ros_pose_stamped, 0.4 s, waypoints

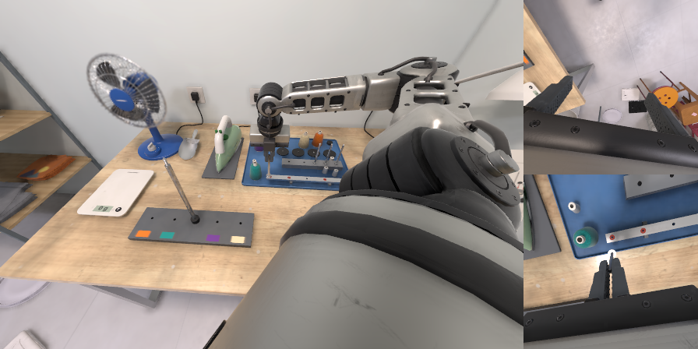R 357 -430 147, 10 -14 -98, -81 -58 1, 6. L 400 366 396, 0 0 -100, 0 100 0, 110. Base. Head -51 45. Camera 91 -63 521, 44 -55 -71, -78 -63 0
right_pose: {position: {x: 0.3571, y: -0.4304, z: 0.1466}, orientation: {x: 0.887, y: -0.454, z: 0.076, w: 0.043}}
right_gripper: {position: 0.0057}
left_pose: {position: {x: 0.3999, y: 0.3664, z: 0.3961}, orientation: {x: 0.000, y: -1.000, z: 0.000, w: 0.000}}
left_gripper: {position: 0.1100}
base: {forward: 0.0000, left: 0.0000, turn_left: 0.000}
head: {pan: -0.889, tilt: 0.787}

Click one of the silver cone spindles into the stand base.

right_pose: {position: {x: 0.4616, y: -0.3231, z: 0.1448}, orientation: {x: 0.886, y: -0.455, z: 0.077, w: 0.039}}
right_gripper: {position: 0.0004}
left_pose: {position: {x: 0.4000, y: 0.3664, z: 0.3960}, orientation: {x: 0.000, y: -1.000, z: 0.000, w: 0.000}}
